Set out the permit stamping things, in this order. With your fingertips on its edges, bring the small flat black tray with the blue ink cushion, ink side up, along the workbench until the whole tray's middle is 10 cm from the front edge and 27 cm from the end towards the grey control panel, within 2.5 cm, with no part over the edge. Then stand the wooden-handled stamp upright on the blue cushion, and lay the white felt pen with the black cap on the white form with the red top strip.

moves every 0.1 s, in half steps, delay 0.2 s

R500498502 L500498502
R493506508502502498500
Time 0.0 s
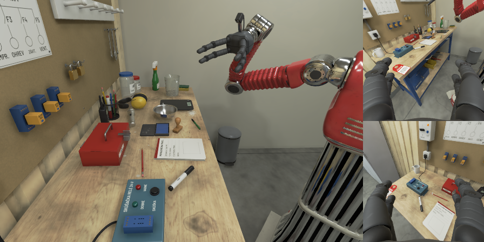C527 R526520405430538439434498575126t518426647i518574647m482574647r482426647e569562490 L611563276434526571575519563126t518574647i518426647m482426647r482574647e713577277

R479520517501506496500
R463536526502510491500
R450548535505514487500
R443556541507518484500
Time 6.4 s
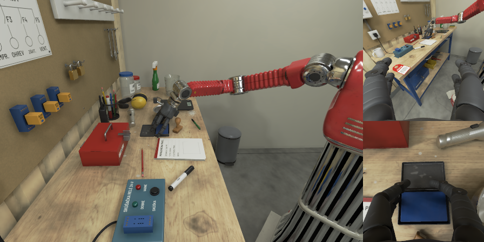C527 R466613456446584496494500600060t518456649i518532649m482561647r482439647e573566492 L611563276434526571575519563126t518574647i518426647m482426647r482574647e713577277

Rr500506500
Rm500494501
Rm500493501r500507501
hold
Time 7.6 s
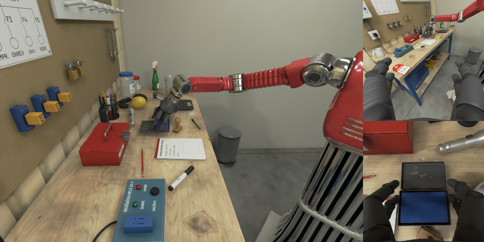C527 R466605454446584496494500600099t518442647i518558647m482561646r482439646e571564492 L611563276434526571575519563126t518574647i518426647m482426647r482574647e713577277

R502484498m500487502
Rr500513502
R500498502m500487502
Rm500486502r500514502
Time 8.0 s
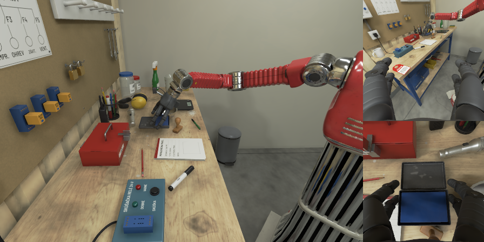C527 R466600452446584496494500600099t518442647i518558647m482561646r482439646e570561492 L611563276434526571575519563126t518574647i518426647m482426647r482574647e713577277

Rr500515502
R502494498m500485502
R507478486r500516501
R516462470m500484501
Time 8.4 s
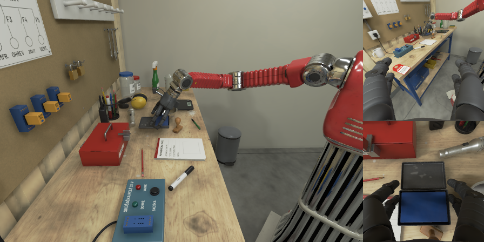C527 R466600452446584496494500600099t518442647i518558647m482561646r482439646e570561492 L611563276434526571575519563126t518574647i518426647m482426647r482574647e713577277

R529462443r500516501
R538474418m500483501r500517501
R543484407
R545490404m500482501
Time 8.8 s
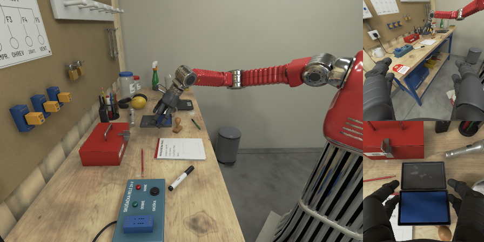C527 R470594443446584497494500600099t518442647i518558647m482561646r482440646e569559492 L611563276434526571575519563126t518574647i518426647m482426647r482574647e713577277

R539494416r500518501
R534496429m500481501
R530498438r500519501e475458481
R525496447m500480501e481488478
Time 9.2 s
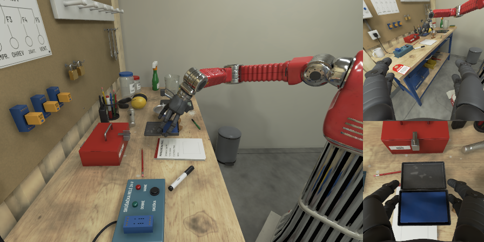C527 R479592423446584497494499600099t518442647i518558647m482560646r482440646e563551489 L611563276434526571575519563126t518574647i518426647m482426647r482574647e713577277

R522496452r500520501e486522474
R523500454 L500498502
R522498452m500479502r500521502
R529496436
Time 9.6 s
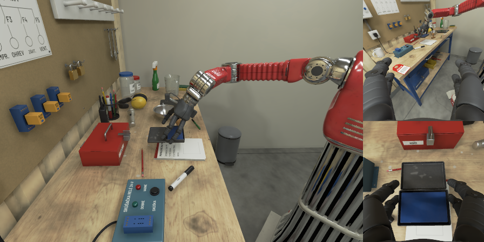C527 R484592411446584497494500600099t518442647i518558647m482560646r482440646e559548484 L611563276434526571575518563126t518574647i518426647m482426647r482574647e713577277

R539498416r500522501
R545498404m500478501
R548496400r500523501
R546494402m500477501e481532412
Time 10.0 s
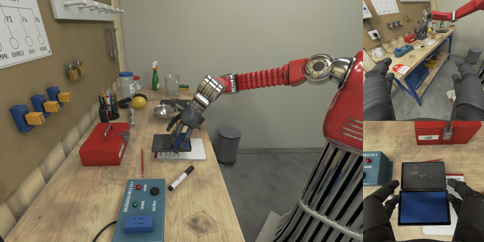C527 R491593396446584496494500600099t518442647i518558647m482560646r482440646e556560473 L611563276434526571575519563126t518574647i518426647m482426647r482574647e713577277

R544496402r500523501e478506419
R545498404m500476501r500524501e477488423
R545498406e478480425
R547502404r500525501e481478420
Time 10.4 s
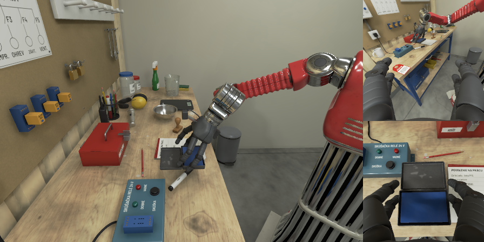C527 R501592374446584497494500600099t518442647i518558647m482560646r482440646e551567454 L611563276434526571575519563126t518574647i518426647m482426647r482574647e713577277

R545508404m500475501e485476419
R544520409e491482422
R539534418m500474501r500526501e500496426
R531548436e504502444
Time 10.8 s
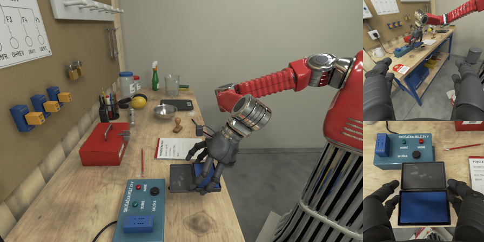C527 R510594352446584497494500600099t518442647i518558647m482560646r482440646e547562437 L611564276434526571575518563126t518574647i518426647m482426647r482574647e713577277

R522556458r500527501e508510463
R514554479m500473501
R507546492
R504538499m500472500r500528501
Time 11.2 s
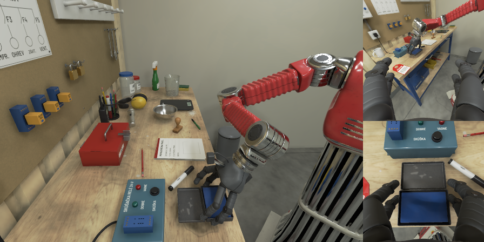C527 R516606339446584497494500600099t518442647i518558647m482560646r482440646e547562424 L611563275434526571575519563126t518574647i518426647m482426647r482574647e713577277

R500524502
R500512502r500529501
Rm500472500
R502498502m500471500
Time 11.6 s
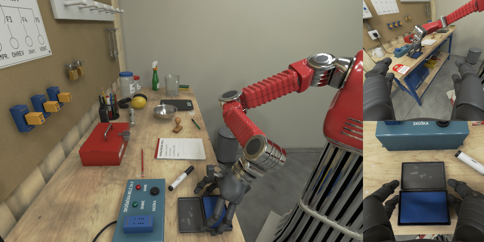C527 R516613339446584496494500600099t518442647i518558647m482560646r482440646e549566423 L611564276434526571575518563126t518574647i518426647m482426647r482574647e713576278

Rr500530501
Rt500498500i500502500m500472501r500529502
Rt500495500i500505500m500475502r500526503
Rt500492500i500508500m500479504r500522504
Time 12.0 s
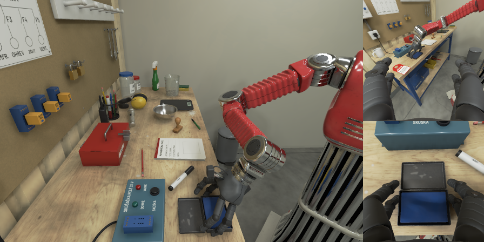C527 R516614339446584496493500600100t518442647i518558647m482560646r482440646e549566423 L611563276434526571575519563126t518574647i518426647m482426647r482574647e713576278

Rt500490500i500510500m500484506r500517506
Rt500492501i500511500m500489507r500511507
Rt500493500i500508500m500492506r500507506
Rt500495500m500494504r500505504
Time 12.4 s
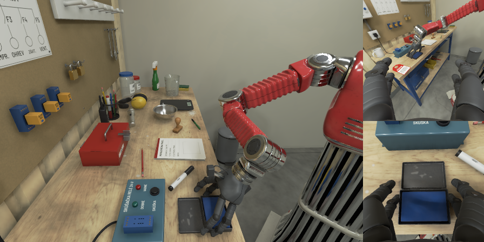C527 R516613339446584496493501600120t518432647i518568647m482561649r482440649e549566423 L611563276434526571575519563126t518574647i518426647m482426647r482574647e713576278

Rm500496502r500503501
Rm500498501r500501500
Rm500501500r500498499
Rm500502499r500496498
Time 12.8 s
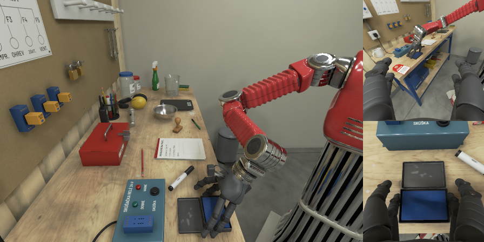C527 R516613339446584496493501600126t518426647i518574647m482563652r482438652e549566423 L611563276434526571575519563126t518574647i518426647m482426647r482574647e713576278

Rm500504498r500494498
Rm500506497r500493497
Rm500507497r500493497
Rm500508497r500493497
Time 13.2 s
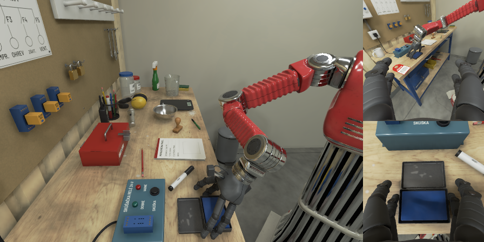C527 R516613339446584496493500600126t518426647i518574647m482565651r482434650e549566423 L611563276434526571575519563126t518574647i518426647m482426647r482574647e713576278

R500498502t500501500i500499500
R500476502t500505500i500496500m500499499r500501499
R500444502t500508500i500493500m500494499r500507499
R498416511t500510499i500491499m500491499r500510499
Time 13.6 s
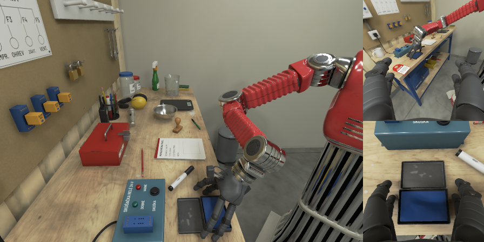C527 R516614339446584497493500600126t518426647i518573647m482573647r482427647e549566423 L611564276434526571575518563126t518574647i518426647m482426647r482574647e713576278

R495406526t500510499i500490499m500490499r500510499
R492406547500498500500t500508500i500490500m500490500r500510500
R487422570t500506500i500489500m500490500r500510500
R483442590502498500500t500505500i500489500m500489500r500511500
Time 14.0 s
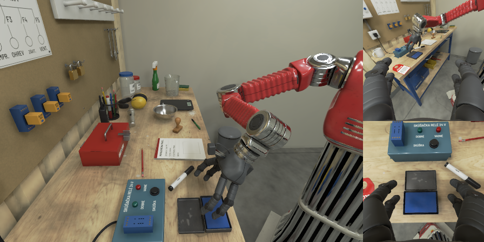C527 R515596342446584496493500600106t518439646i518561646m482561647r482439646e547560425 L611563276434526571575518563126t518574647i518426647m482426647r482574647e713576278

R481464600500496498500t500506500i500488500m500489500r500511500
R480480607t500507500i500489500m500489500r500512500
R481490609502498500500t500508500i500489500m500489500r500512500
R481494609502498500500t500508500i500489500m500489500r500511500
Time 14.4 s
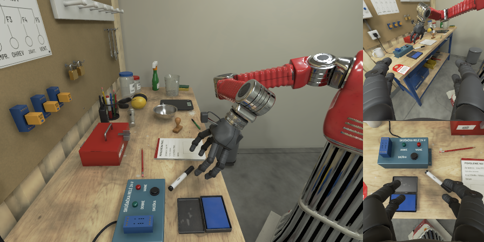C527 R512585362447584494490501600085t518446647i518548646m482548647r482452646e545553443 L611564276434526571575518563126t518574647i518426647m482426647r482574647e713576278

R479498609t500508500i500495500m500495500r500505500
R478498607500498498500t500508500i500496500m500495500r500504500
R479498609500496498500t500509500i500498500
R481496609t500505500
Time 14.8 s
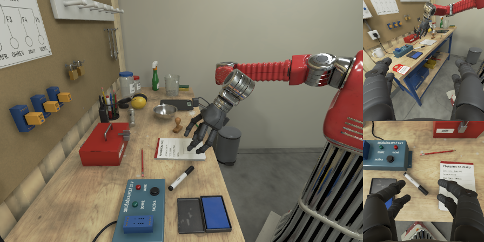C527 R507585386447584494489500599065t518457647i518538647m482538647r482462647e549545467 L611563276434526571575518563126t518574647i518426647m482426647r482574647e713576278

R480496607500498500500t500501500i500498500m500498500r500502500
R479498609500496500500t500506499i500489498m500489498r500511498
R480498607t500502500i500499500m500500499r500501500
R479496611502498498500m500502500r500498500e566438557
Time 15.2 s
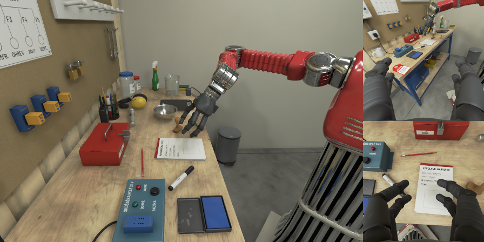C527 R503585409447585493487500599057t518463647i518535647m482535647r482465646e560530489 L611563276434526571575519563126t518574647i518426647m482426647r482574647e713576278

R480496607i500505501e561450546
R479500609500498500500e562454542
R479502609500496500500
R481504602m500501500
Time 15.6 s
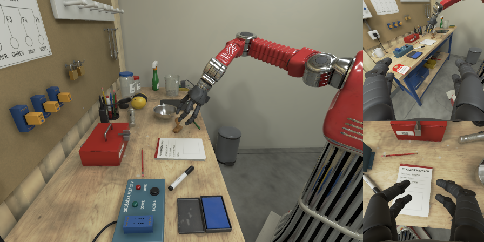C527 R498585433448585492485500599054t518465647i518535647m482534646r482466646e574516501 L611563276434526571575518563126t518574647i518426647m482426647r482574647e713577277

R483508594500498500500
R486514575
R491520551
R496516528
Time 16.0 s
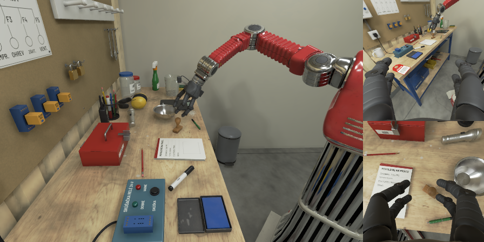C527 R494587454448585491482500598054t518465647i518535647m482535646r482465646e585508506 L611563276434526571575519563126t518574647i518426647m482426647r482574647e713577277

hold
R500500500
hold
hold
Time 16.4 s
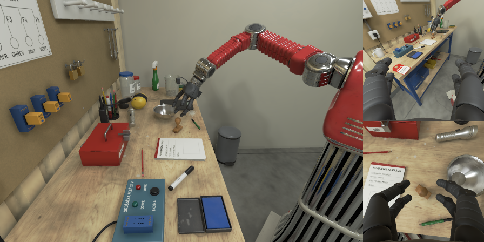C527 R493590459448585491482500598054t518465647i518535647m482535646r482465646e587507507 L611563276434526571575519563126t518574647i518426647m482426647r482574647e713577277

hold
R496514499t500501500i500499500m500499500
R492532500t500504500i500496500m500496500r500504500
R490540500t500505500i500495500m500495500
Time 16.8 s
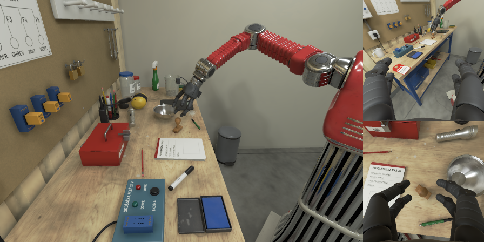C527 R493590459448585491482500598054t518465647i518535647m482535646r482465646e587507507 L611563276434526571575519563126t518574647i518426647m482426647r482574647e713577277

R489538498r500504500
R492530500t500508498i500489498m500489498r500511498
R496520499t500501500i500499500m500499500r500501500
R498508500
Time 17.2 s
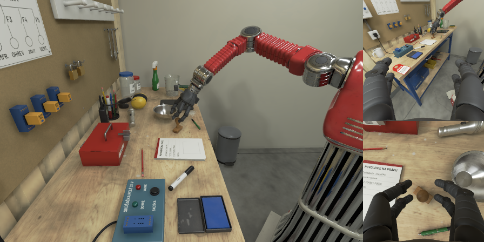C527 R491599459448585491482500598045t518470647i518531647m482531646r482469646e582511505 L611563276434526571575519563126t518574647i518426647m482426647r482574647e713577277

Rr500496501
hold
hold
hold
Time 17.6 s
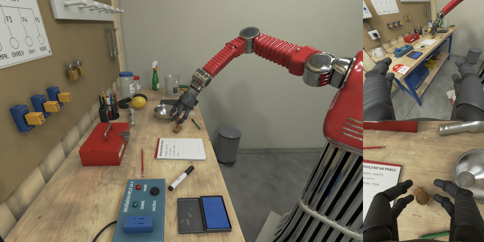C527 R490601459448585491482500598043t518471647i518529647m482530646r482470646e581512505 L611563276434526571575519563126t518574647i518426647m482426647r482574647e713577277

R502502500t500504500i500496500m500497500r500503500
R502504500t500507500i500493500m500493500r500506500
Rt500510500i500490500m500490500r500510500
Rt500505500i500495500m500495500r500506500
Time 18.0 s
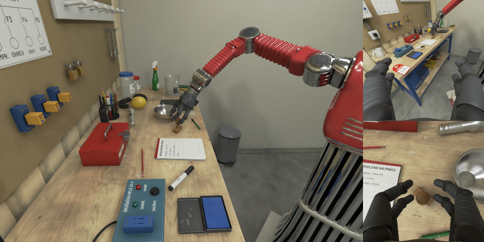C527 R490602459448585491482500598040t518473647i518528647m482529646r482471646e581512505 L611563276434526571575519563126t518574647i518426647m482426647r482574647e713577277

R502498502t500504500i500495500m500495500r500504500
Rt500501500i500499500m500499500r500501500
Rt500504498i500494498m500493498r500506498
Rt500508497i500489496m500488496r500512496
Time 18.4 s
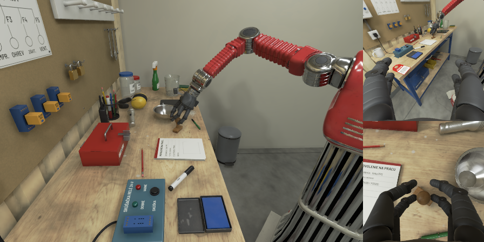C527 R490602459448585491482500598024t518480647i518521647m482522647r482477646e581512504 L611563276434526571575519563126t518574647i518426647m482426647r482574647e713577277

Rt500510496i500485494m500483494r500517494
Rr500516495
Ri500494498
Rt500491504i500512505m500498501r500502501
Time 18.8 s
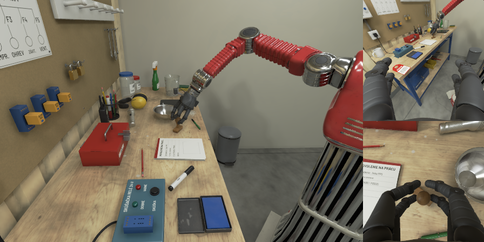C527 R490602459448585491482500598003t518489643i518509642m482520646r482479646e581512505 L611563276434526571575519563126t518574647i518426647m482426647r482574647e713577277

Rt500491504r500503501
R500494500
R500478500m500496500r500505500
R500462500m500495499r500505499
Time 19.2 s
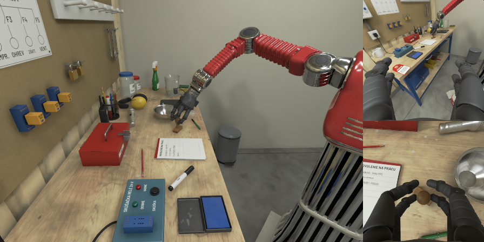C527 R490602459448585491482500598017t518483646i518516646m482521647r482478647e581512505 L611563276434526571575519563126t518574647i518426647m482426647r482574647e713577277

R502452502r500506499e516492509
R502452502m500494498e516494509
R502472502m500493498r500507498
R500488500
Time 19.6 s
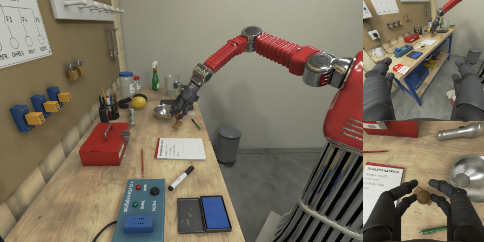C527 R490594459448585491482500598021t518482646i518519646m482522648r482479648e583510506 L611563276434526571575519563126t518574647i518426647m482426647r482574647e713577277

Rm500493497
Rm500492497r500508497
hold
Rm500491497
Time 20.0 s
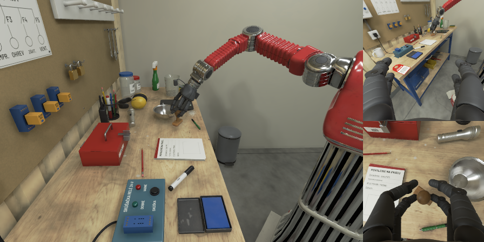C527 R490592458448585491482500598021t518482646i518519646m482521647r482479648e584510506 L611563276434526571575519563126t518574647i518426647m482426647r482574647e713577277

Rr500509497
R503494495
R507480478m500490497r500510497
R512472452500498500500
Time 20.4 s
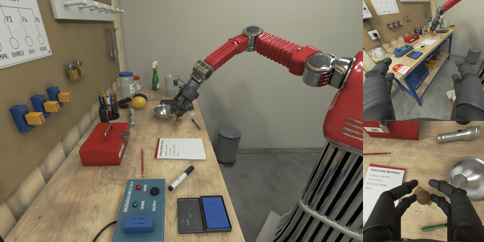C527 R490592458448585491482500598021t518482646i518519646m482521647r482479647e584510506 L611563276434526571575519563126t518574647i518426647m482426647r482574647e713577277

R520476422500494500500
R526486404500490500500m500489497r500511496
R530492393500486500500
R529494396500484500500m500488497
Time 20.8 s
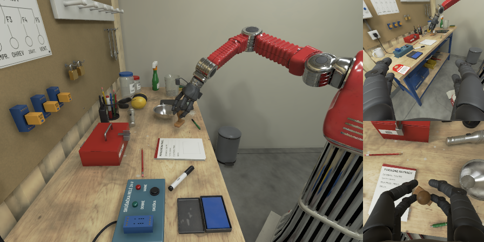C527 R494587445448585489479500598021t518482646i518519646m482521647r482479647e582510505 L611563276434526571575519563126t518574647i518426647m482426647r482574647e713577277

R529496396500480500500r500511496
R528498394500480500500m500487496
R528498394500480500500r500512496
R530496393500480500500
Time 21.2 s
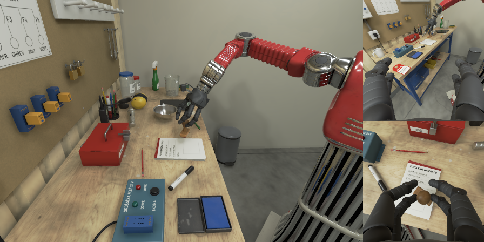C527 R500587422450585483467500594021t518482646i518519646m482521647r482480647e574516500 L611563276434526571575519563126t518574647i518426647m482426647r482574647e713577277

R530496393498480500500m500486495
R529498396498480500500r500513496
R529498396500482500500
R528496394500482500500m500486495
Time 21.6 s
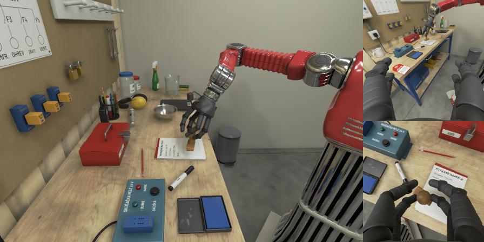C527 R506587398453585476453500588021t518482646i518519646m482520647r482480647e563527491 L611563276434526571575519563126t518574647i518426647m482426647r482574647e713577277

R528498394500480500500r500514496e459552423
R529498396500480500500m500485495
R529496396498482500500
R529500398498482500500m500485495r500515495
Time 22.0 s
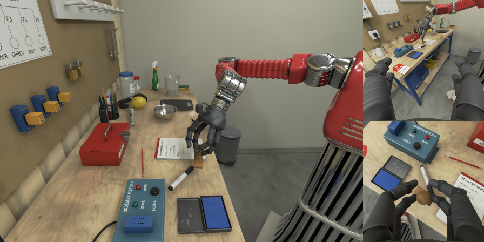C527 R512587374458585470441499581021t518482646i518519646m482520647r482480647e552541475 L611563276434526571575519563126t518574647i518426647m482426647r482574647e713577277

R528504402500484500500
R527510406500486500500m500484495r500516495
R525516415
R520524432
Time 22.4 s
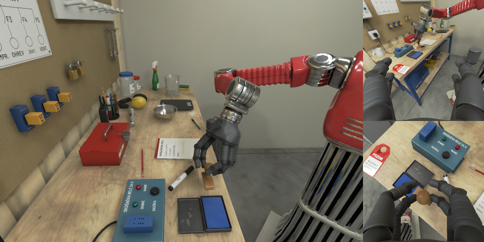C527 R518588352462585464431500572021t518482646i518519646m482520647r482480647e546550456 L611563276434526571575519563126t518574647i518426647m482426647r482574647e713576278

R513530456m500484494r500517494
R509532476
R506528490m500483494
R502520500
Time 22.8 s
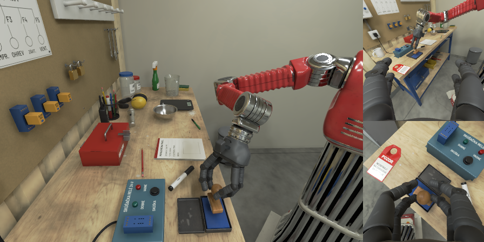C527 R521594338463585464430500571021t518482646i518519646m482520647r482480647e545556441 L611564276434526571575518563126t518574647i518426647m482426647r482574647e713576278

Rr500518494
R500500502
hold
Rm500482493
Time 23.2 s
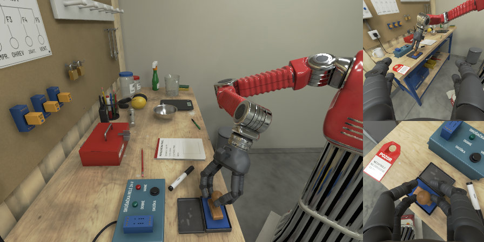C527 R521598337463585463430500571021t518482646i518519646m482520647r482480647e546558440 L611563276434526571575518563126t518574647i518426647m482426647r482574647e713576278

Rt500497500i500503500m500485494r500516494
Rt500493500i500506500m500489494r500512494
Rt500491500i500509500m500494495r500507495
Rt500490500i500511500m500498496r500502496
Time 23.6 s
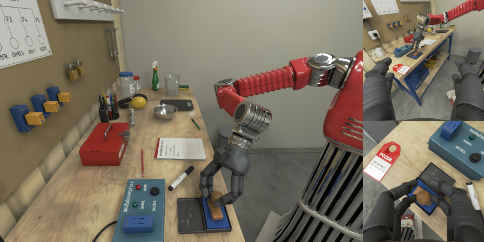C527 R521598337463585463430500571024t518480646i518520646m482520647r482480647e546558440 L611563276434526571575518563126t518574647i518426647m482426647r482574647e713576278

Rt500491500i500510500m500502498r500498498
Rm500504499r500495499
Rm500506500r500494500
Rm500508502r500492502
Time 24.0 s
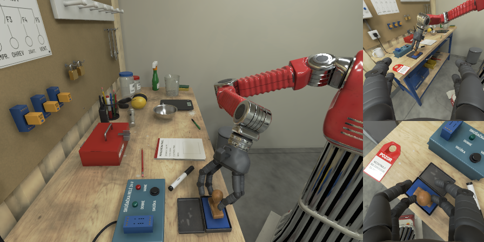C527 R521598337463585463430500571047t518468647i518531646m482522644r482478644e546558440 L611563276434526571575518563126t518574647i518426647m482426647r482574647e713576278

Rm500508502r500492502
Rm500506502r500493502
hold
Rm500502501
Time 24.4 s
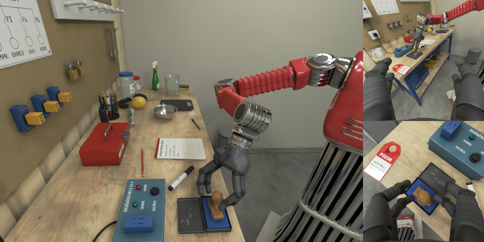C527 R521598337463585463430500571051t518467647i518533646m482531645r482470646e546558440 L611563276434526571575518563126t518574647i518426647m482426647r482574647e713576278

hold
R500490502t500502500i500498500m500498500r500502500
R501468504t500505500i500495500m500495500r500504500
R495446513500498500500r500504500
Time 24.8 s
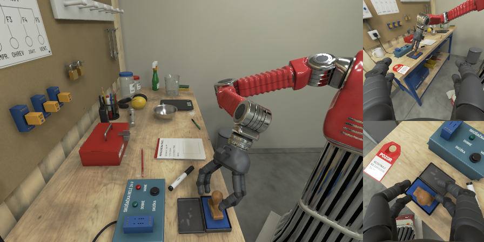C527 R521598337463585463430500571051t518467647i518533646m482533646r482467646e546558440 L611563276434526571575518563126t518574647i518426647m482426647r482574647e713576278

R479438535i500495499m500495499r500505499
R465446555500496500500t500501500i500500501m500500501r500500501
R456464571500494500500i500500501m500501500r500500501
R449482578500492500500m500501501r500500501
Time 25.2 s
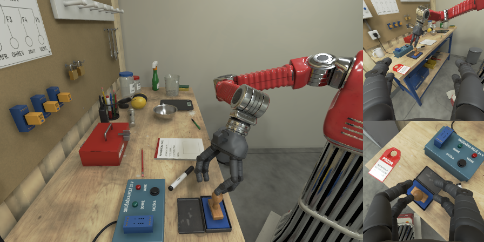C527 R518588342463585463429500570041t518471647i518528646m482528646r482471646e545554443 L611563275434526571575518563126t518574647i518426647m482426647r482574647e713576278

R448500581500492500500i500499500r500501500
R449514578500492500500
R454530571500492500500
R459546564500494500500
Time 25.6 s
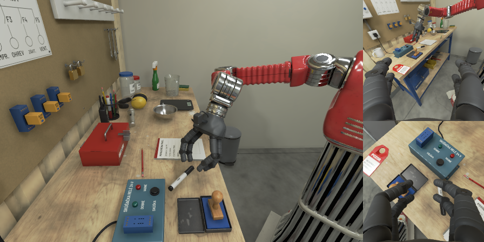C527 R507586359465585461425500566042t518471647i518529647m482529647r482471647e547548459 L611563276434526571575518563126t518574647i518426647m482426647r482574647e713576278

R469558548502494498500
R480558531502494500500
R488550519500496500500
R494536511
